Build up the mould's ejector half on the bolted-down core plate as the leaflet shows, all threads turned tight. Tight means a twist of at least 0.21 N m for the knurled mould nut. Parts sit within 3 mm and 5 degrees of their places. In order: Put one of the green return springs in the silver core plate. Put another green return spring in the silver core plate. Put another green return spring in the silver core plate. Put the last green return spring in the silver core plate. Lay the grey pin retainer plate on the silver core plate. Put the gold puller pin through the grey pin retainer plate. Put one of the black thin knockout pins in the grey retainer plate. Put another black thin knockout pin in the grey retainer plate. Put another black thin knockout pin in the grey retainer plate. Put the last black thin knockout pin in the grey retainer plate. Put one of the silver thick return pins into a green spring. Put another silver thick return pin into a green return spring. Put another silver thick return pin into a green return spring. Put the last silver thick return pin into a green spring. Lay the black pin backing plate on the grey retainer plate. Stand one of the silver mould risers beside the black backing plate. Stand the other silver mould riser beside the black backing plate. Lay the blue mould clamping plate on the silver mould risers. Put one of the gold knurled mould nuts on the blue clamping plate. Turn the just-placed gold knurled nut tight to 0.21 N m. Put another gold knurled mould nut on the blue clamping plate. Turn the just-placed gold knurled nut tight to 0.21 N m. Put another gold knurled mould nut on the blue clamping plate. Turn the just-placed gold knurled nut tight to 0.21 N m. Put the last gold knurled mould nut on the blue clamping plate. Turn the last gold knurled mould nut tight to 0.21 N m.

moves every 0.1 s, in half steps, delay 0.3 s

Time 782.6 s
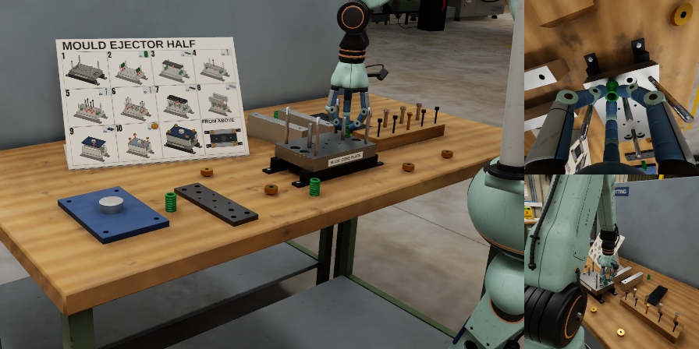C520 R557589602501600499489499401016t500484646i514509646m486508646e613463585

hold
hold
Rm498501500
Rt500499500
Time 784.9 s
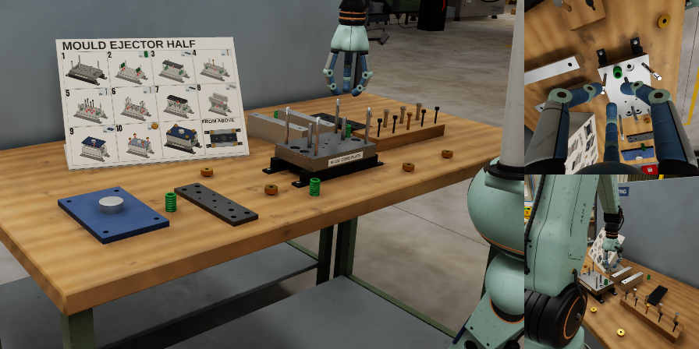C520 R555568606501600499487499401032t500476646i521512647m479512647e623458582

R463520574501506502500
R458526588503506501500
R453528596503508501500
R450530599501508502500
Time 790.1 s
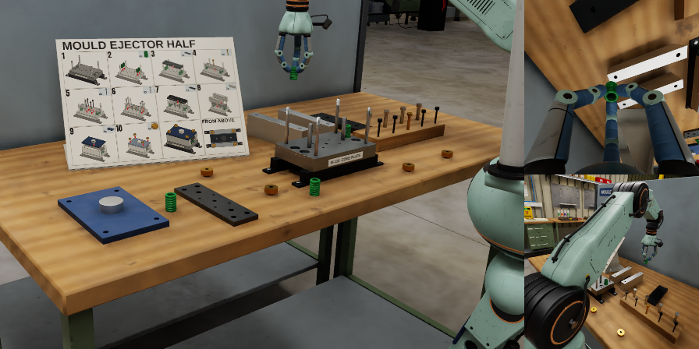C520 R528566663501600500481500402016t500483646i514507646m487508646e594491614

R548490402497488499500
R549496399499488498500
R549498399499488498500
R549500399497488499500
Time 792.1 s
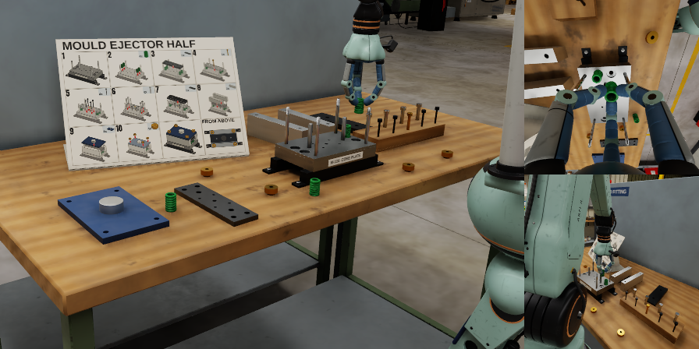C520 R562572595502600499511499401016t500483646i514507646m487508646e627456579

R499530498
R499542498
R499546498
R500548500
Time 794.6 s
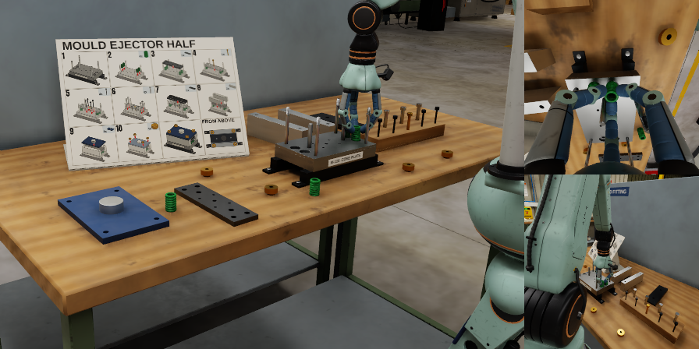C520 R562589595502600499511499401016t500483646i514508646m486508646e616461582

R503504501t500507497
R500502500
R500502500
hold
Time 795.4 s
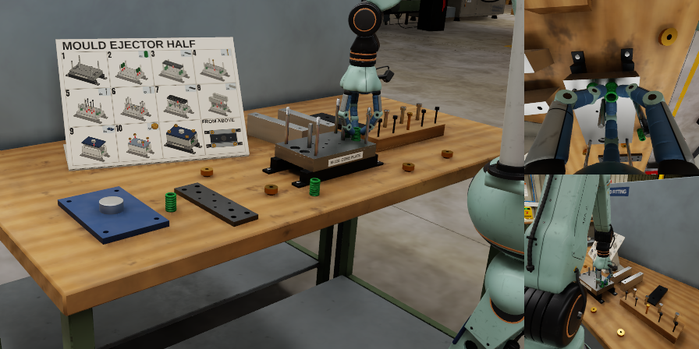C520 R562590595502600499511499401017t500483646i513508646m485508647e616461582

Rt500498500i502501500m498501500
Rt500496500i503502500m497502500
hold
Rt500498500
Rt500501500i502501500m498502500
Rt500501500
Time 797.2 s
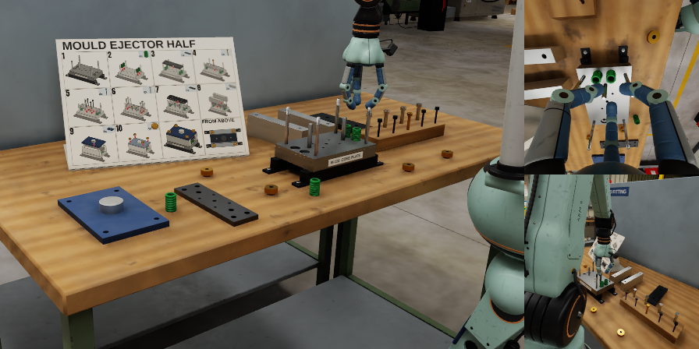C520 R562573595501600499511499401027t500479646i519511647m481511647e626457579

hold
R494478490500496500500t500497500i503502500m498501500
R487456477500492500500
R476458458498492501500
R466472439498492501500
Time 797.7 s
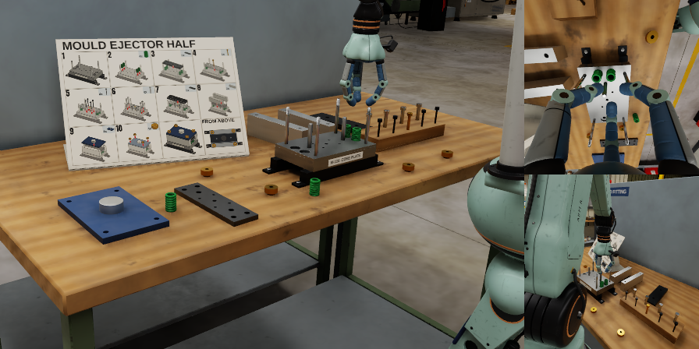C520 R562572595502600499511499401028t500478647i519511647m481511647e627456579

R461486430500490500500
R459496427500490500500
R453502416498488501500
R450508407498486501500
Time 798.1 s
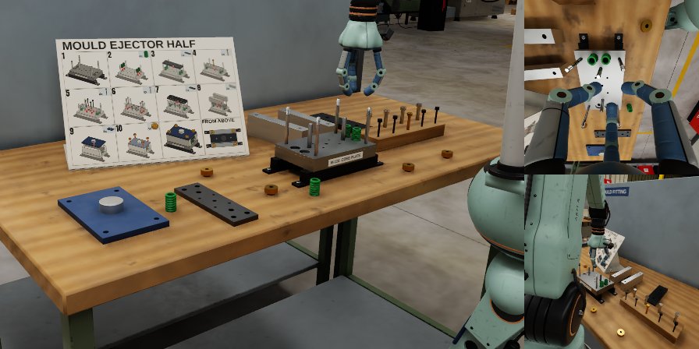C520 R557564587501600499517499401033t500475647i522513647m479512647e629455576

R448522403498486501500
R446534404498486501500
R450550411498486501500
R456570419498486501500
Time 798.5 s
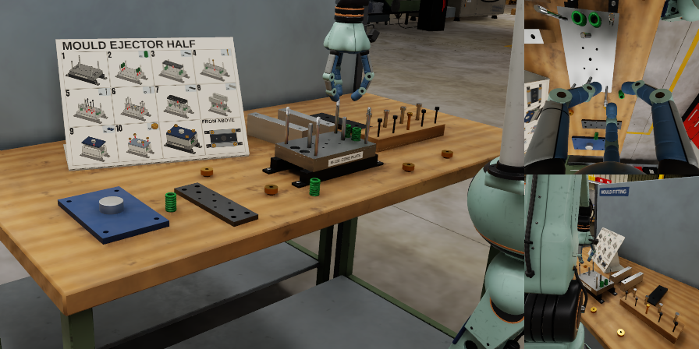C520 R548564569501600500526499403034t500475647i522513647m479512647e621458572

R466590441498488501500
R477600460498488501500
R488588479498490501500
R496566493498492501500
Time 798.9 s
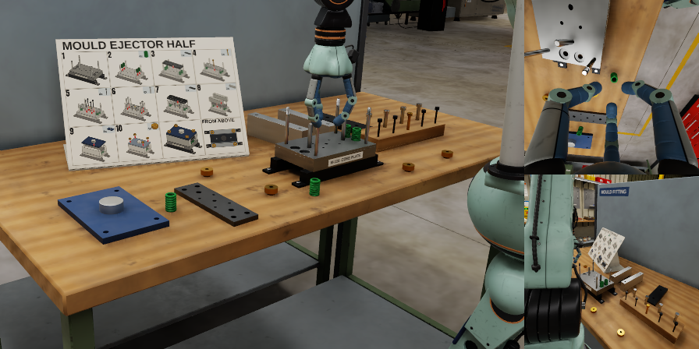C520 R537575549502600500536499407034t500475647i522513647m479512647e607465564

R500536500
hold
R501502502
hold
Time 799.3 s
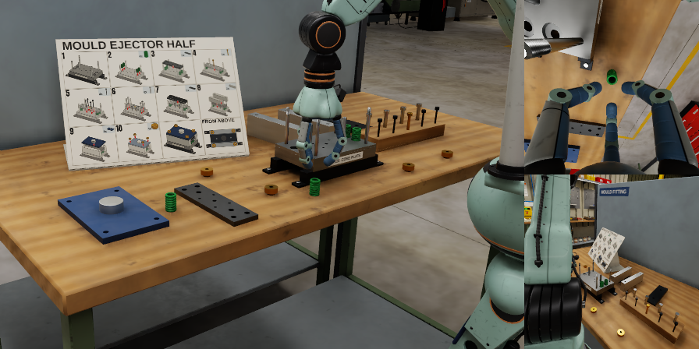C520 R534593543502600499543498410034t500475647i522513647m479512647e595473560

hold
hold
R502516503
R506534506
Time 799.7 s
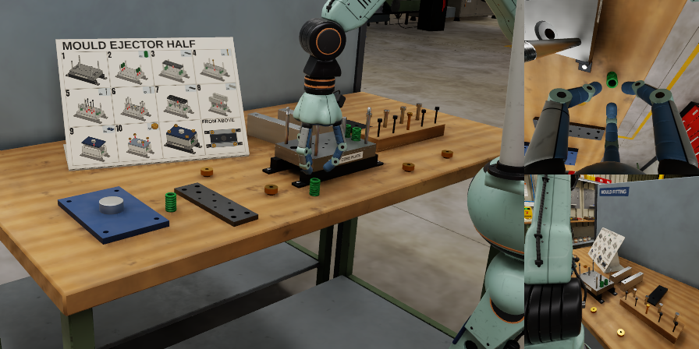C520 R534595543502600499544498410034t500475647i522513647m479512647e595473560

R506540506
R502534503
R500518500
R500506500
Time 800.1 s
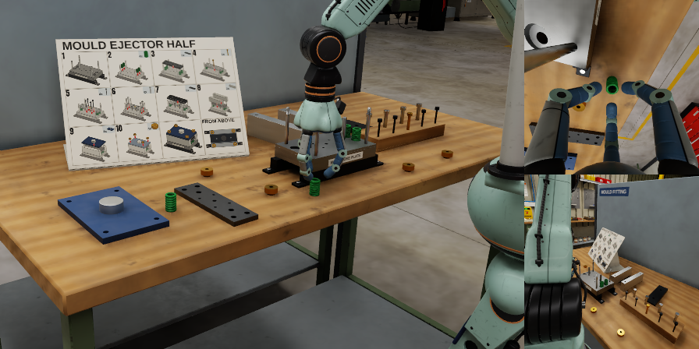C520 R535599544502600499544498410034t500475647i522513647m479512647e593475560

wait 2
Rt500506500i495497500m505497500
hold
Rt500506500m506497500
Rt500506500i495497500m506497500
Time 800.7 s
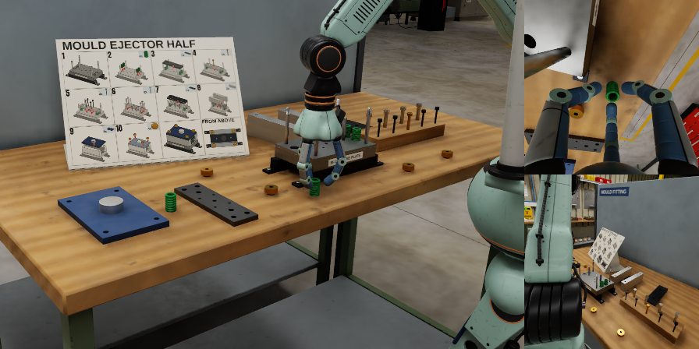C520 R535603545502600499544498410034t500475647i522513647m479512647e591477560

Rt500506500i495497500m506497500
Rt500506499m506496499
Rt500503498i496498498m505497497
Rt500507496i491495495m510494494
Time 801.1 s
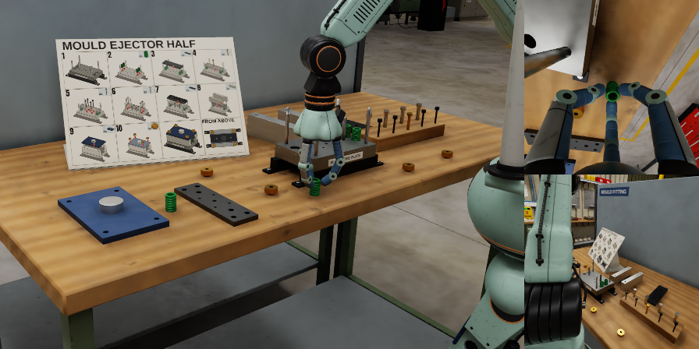C520 R535603545502600499544498410021t500482647i517510647m485509647e591477560

Rt500510495i486492492m514492491
Rt500512494i485491491m515491491
R500496500
R500476500500502500500i486492492
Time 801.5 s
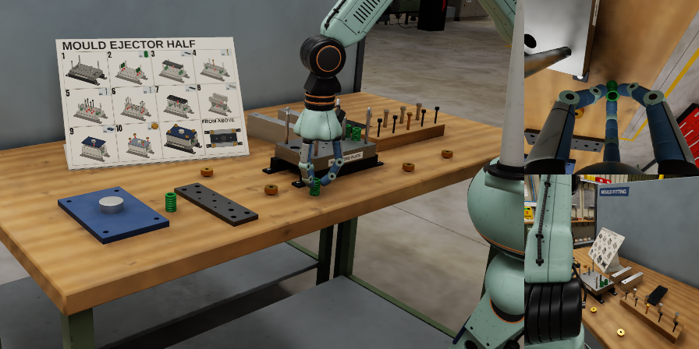C520 R535603545502600499544498410017t500484647i516509647m486508647e591477560

R500450500500504500500t500511495m515492492
R500424500500512500500
R500404504500518500500
R497400511500520500500
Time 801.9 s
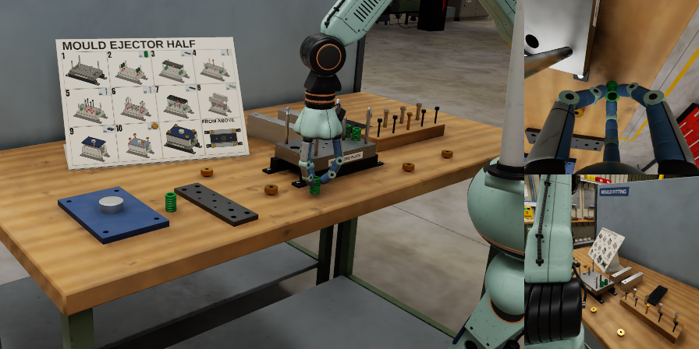C520 R535601545502600499543498410016t500485646i515508646m487507647e592476560

R495400516500522500500
R490404527500522500500
R489412541499520498500
R483432560501520497500
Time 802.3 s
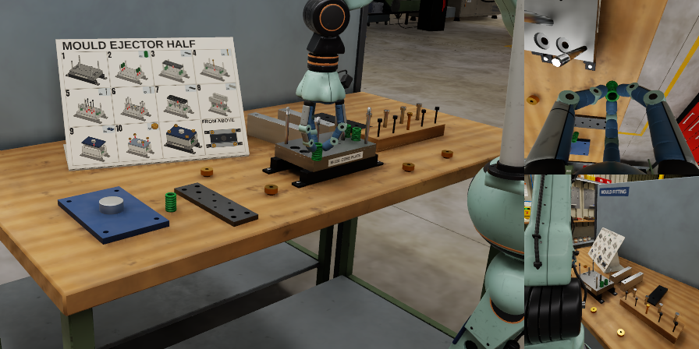C520 R534581546501600499532499405016t500485646i515508646m487508647e602468562

R479454572502520499500
R478480570500518500500
R480498562500514500500
R483510556502512499500
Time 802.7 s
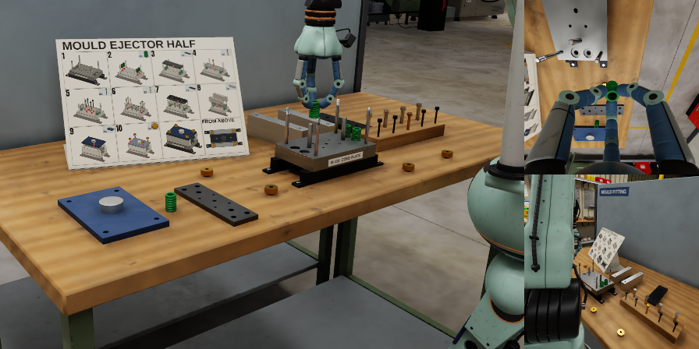C520 R532562554501600499516498401016t500485646i515508646m487508647e609463567

R486514552502512499500
R488524544500510500500
R489534534501510502500
R494546517
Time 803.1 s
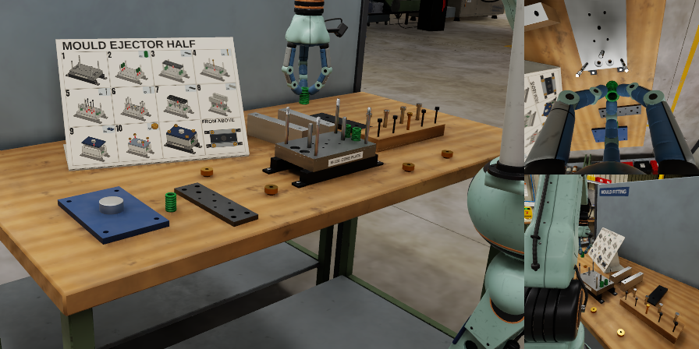C520 R527561568501600498505498400016t500485646i515508646m487508647e606465572

R498548505
R500530500
hold
hold
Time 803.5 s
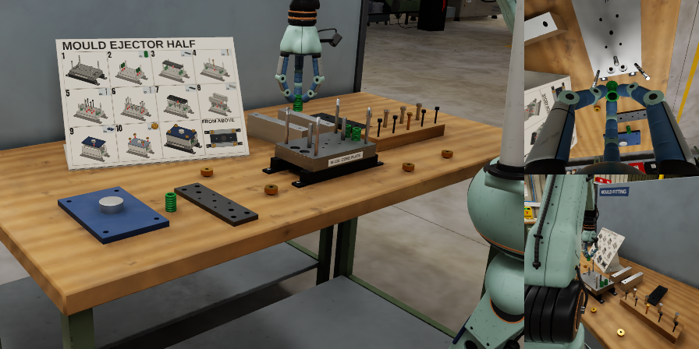C520 R525568576501600498498498400016t500485646i515508646m487508647e602468574

hold
hold
R500514500
R500530500
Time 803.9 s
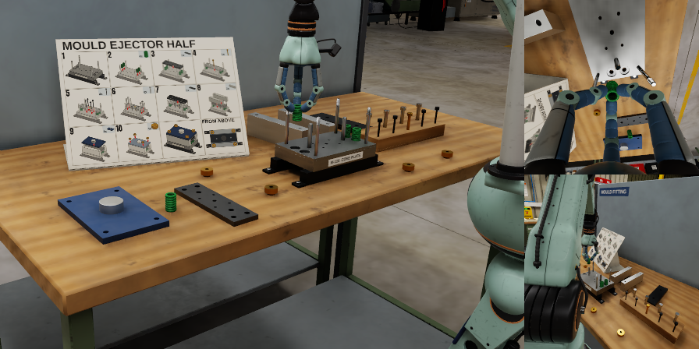C520 R525572576501600499498499400016t500485646i515508646m487508647e601469574

R498540501
R500546500
R500550500
R500544500
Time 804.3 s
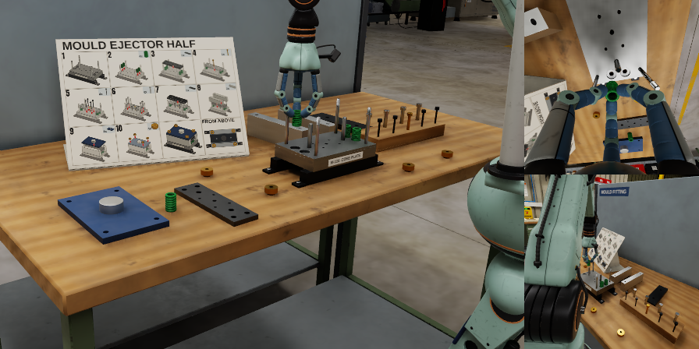C520 R525576576501600499498499400016t500485646i515508646m487508647e600470574

R500526500
hold
hold
hold
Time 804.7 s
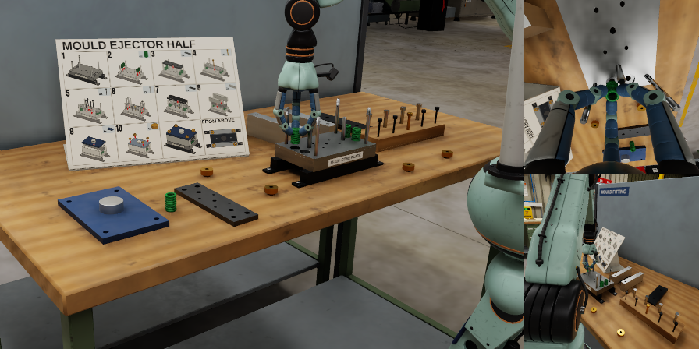C520 R525586576501600499498499400016t500485646i515508646m487508647e595473575

hold
R500504500
R502508499501500497500
R500510500
R497508499500500500500
R501504497
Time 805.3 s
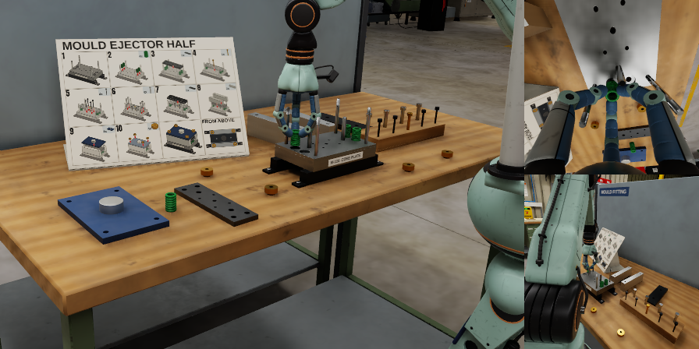C520 R525587576501600499498499400016t500485646i515508646m487508647e595474575

R504502495
R504500500
R503500505
R498500508
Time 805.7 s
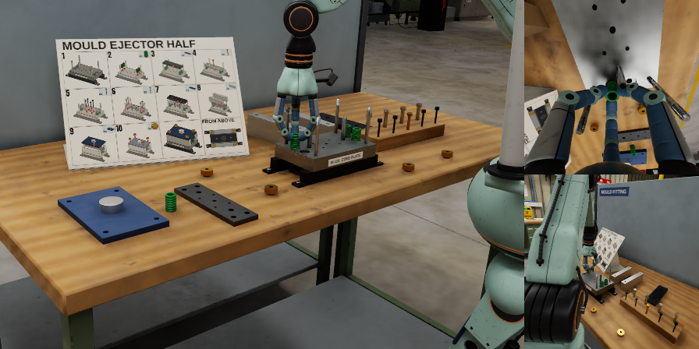C520 R525588576502600499498499400016t500485646i515508646m487508647e594474575

R493500504
R494500497
R496500493
R501500497
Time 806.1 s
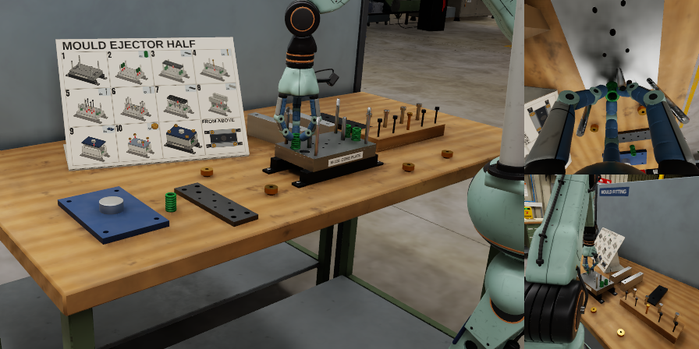C520 R525588576502600499498499400016t500485646i515508646m487508647e594474575

R503500501
R503502501
R503504501
R500504500
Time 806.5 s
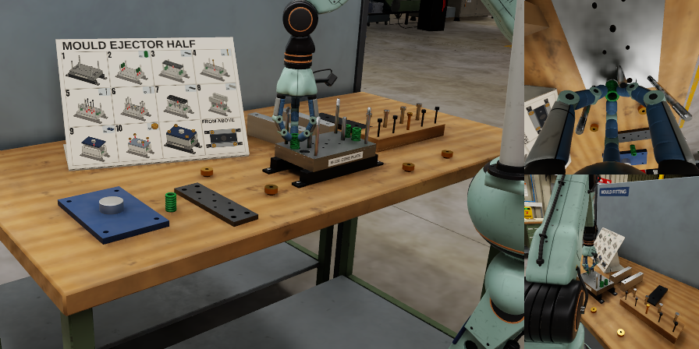C520 R525589576502600499498499400016t500485646i515508646m487508647e593475575

hold
hold
hold
Rt500506498i492496497m507496497
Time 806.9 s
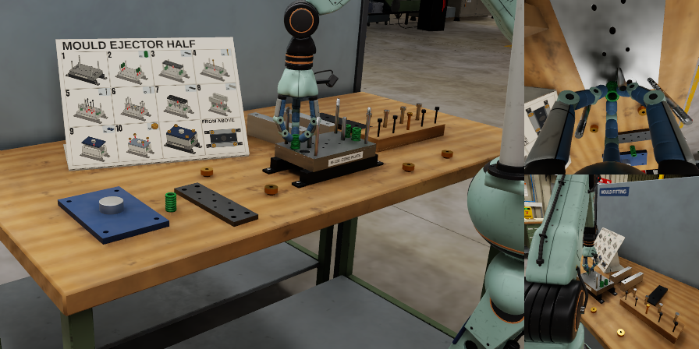C520 R525589576502600499498499400016t500485646i515508646m487508647e593475575

Rt500499500i499500500m501500500
Rt500498500i502501500m498501500
Rt500496500i504502500m497502500
Rt500495499i504503499m495503499
hold
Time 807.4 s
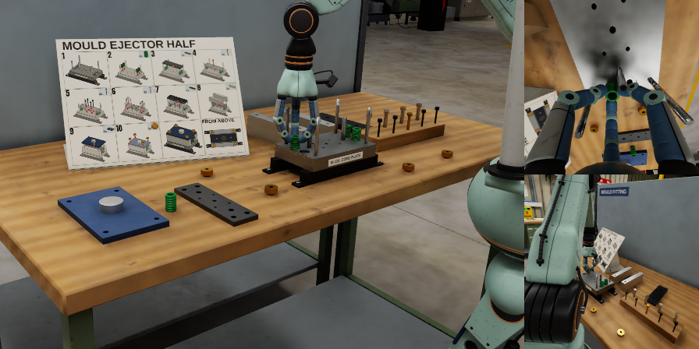C520 R525589576502600499498499400018t500483647i516509647m486508648e593475575

Rt500498500i501501500
hold
R500486500
R500462500
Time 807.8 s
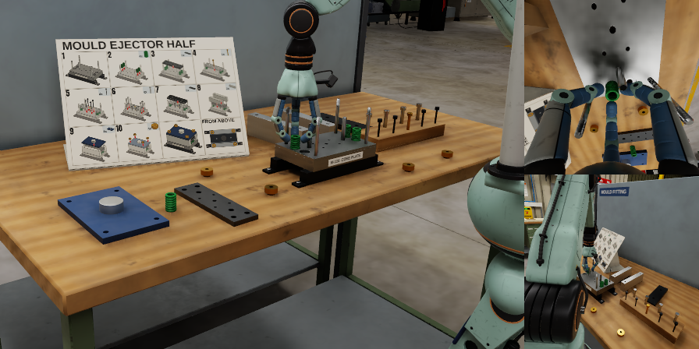C520 R525589576502600499498499400028t500478646i520512646m481511647e593475575

R500440500
R500432500
R500432500
R500436500
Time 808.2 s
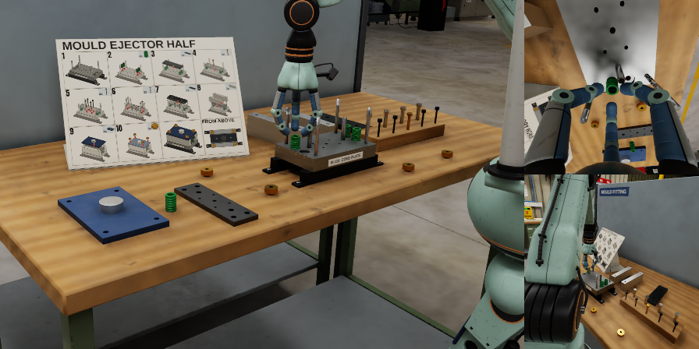C520 R525584576501600499498499400028t500478647i520511647m481511647e595473575

R500454500
R500478500
hold
hold
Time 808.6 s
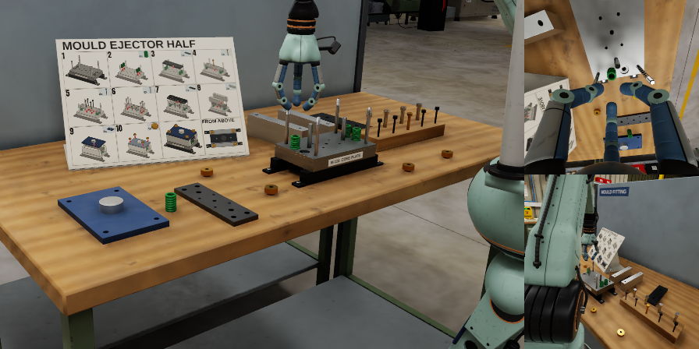C520 R525569576501600499498499400028t500478647i519511647m480511647e601469574

hold
hold
B499503500
B499506500
B498510500
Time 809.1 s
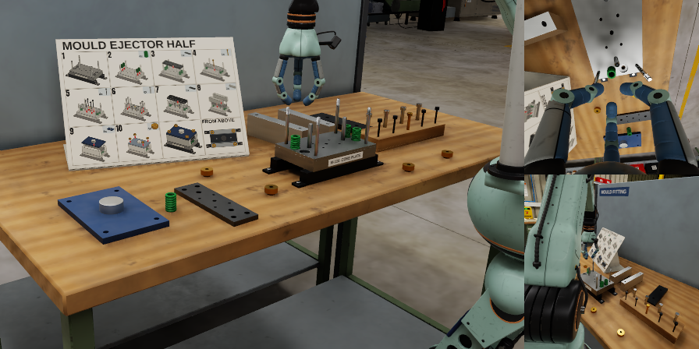C520 R525568576502600499498499400028t500478647i519511647m480511647e602468574

B497514500
B496519500
B495522500
B494525500
